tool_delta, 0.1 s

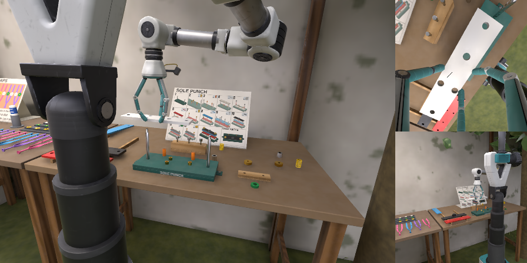R -150 167 712, 0 100 1, -21 1 -98, 64, tips 0 -48 199, 27 18 199, -30 18 199. Base. Camera 351, 1 29 96, 100 -4 0

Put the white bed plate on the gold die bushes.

R566522491499501500485t500518498i497485498m501490499
